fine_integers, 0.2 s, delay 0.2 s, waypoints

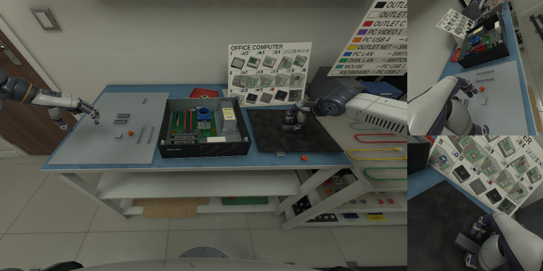R 620 -388 42, 0 0 -100, 100 1 0, 37, tips 15 20 124, 24 73 125, 6 73 125, -10 40 66, -22 39 60. L 502 429 144, 0 0 -100, -55 83 -1, 66, tips 15 -6 124, 23 -87 126, 6 -87 125, -10 -40 66, -21 -39 60. Base. Head 1 48. Camera 129 1 505, 67 1 -74, 1 -100 0
62041,-38825,4204,-22099,-22311,5,3740,1455,2036,12397,2389,7258,12515,639,7294,12511,-991,4004,6598,-2158,3900,5962,50168,42887,14367,-9044,30068,-81,6632,1478,-611,12444,2343,-8749,12553,644,-8736,12520,-998,-4000,6607,-2111,-3903,5979,0,0,0,143,8372

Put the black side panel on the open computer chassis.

62029,-38834,3072,-22114,-22365,29,3744,1463,2035,12398,2369,7277,12497,642,7307,12516,-999,4021,6546,-2133,3911,5928,50163,42892,14370,-9006,30040,-105,6629,1485,-618,12446,2337,-8732,12553,638,-8785,12523,-1003,-4005,6466,-2157,-3903,5984,3,18,6,146,8372
